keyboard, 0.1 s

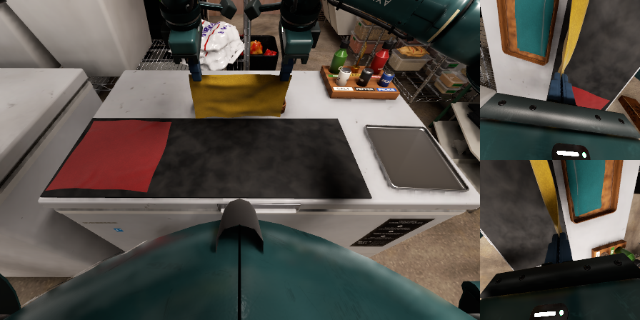R 107 262 463, 1 98 21, 0 -21 98, 2. L -103 261 462, 1 98 21, 1 21 -98, 2. Base. Head 0 52. Camera 1287, 0 79 61, 100 0 0

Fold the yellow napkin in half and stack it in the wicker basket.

R> d1 r1 w9 i2 x2 L> d1 r1 w9 i2 x2
